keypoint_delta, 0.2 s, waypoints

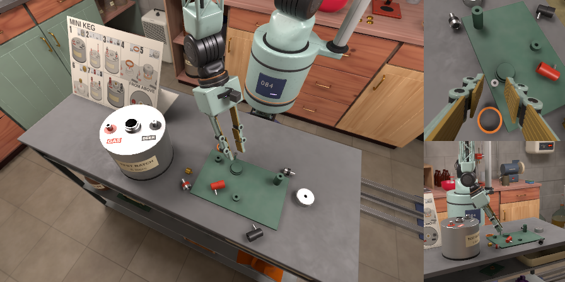R 85 608 390, 30 86 -40, -80 0 -60, 40. Camera 671, 1 82 57, 100 -1 0

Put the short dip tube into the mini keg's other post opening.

R500500500473500480526500519
